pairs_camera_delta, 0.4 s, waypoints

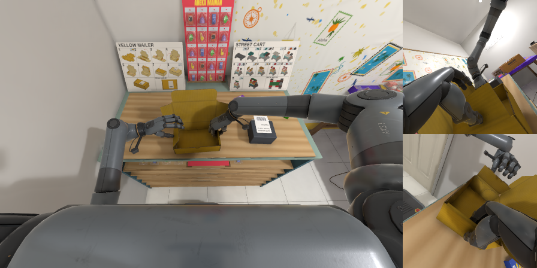R 87 2 740, 1 53 85, -99 9 -4, 3, tips 16 37 123, 24 57 124, 6 57 123, -13 57 120. L -121 -15 639, 73 18 66, -63 55 55, 70, tips 17 -3 124, 27 -90 125, 6 -90 125, -16 -90 121. Base. Head 0 58. Camera 675, 0 -53 -85

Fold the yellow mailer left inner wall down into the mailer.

R: position x=+0 y=+2 z=+3 rotation rx=-0.1 ry=+0.4 rz=+0.2 grip=-3 thumb thumb_x=+5 thumb_y=+28 thumb_z=-12 index index_x=-1 index_y=-16 index_z=-8 middle middle_x=+0 middle_y=-10 middle_z=-5 ring ring_x=+0 ring_y=-4 ring_z=-2 | L: position x=+30 y=+5 z=+15 rotation rx=-1.1 ry=-3.1 rz=+1.5 grip=-9 thumb thumb_x=+0 thumb_y=-7 thumb_z=+0 index index_x=+0 index_y=+4 index_z=+0 middle middle_x=+0 middle_y=+5 middle_z=+0 ring ring_x=+0 ring_y=+5 ring_z=+0 | base forward=+0 left=+0 turn_left=+0.0
